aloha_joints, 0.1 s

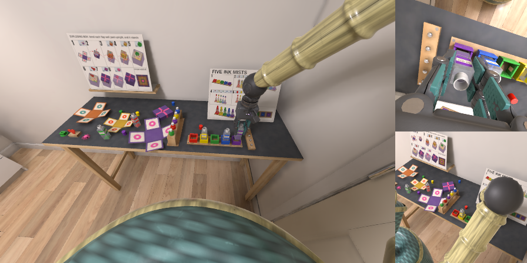R joints 149 10 23 120 -34 -38 36, 618 -95 109, 1 0 -100, -13 99 0, 29. Torso joints 544. Camera 128 16 573, 67 14 -73, 21 -98 0
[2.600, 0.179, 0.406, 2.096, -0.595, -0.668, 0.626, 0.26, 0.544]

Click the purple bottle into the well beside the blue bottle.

[2.577, 0.179, 0.407, 2.098, -0.621, -0.649, 0.644, 0.00, 0.544]
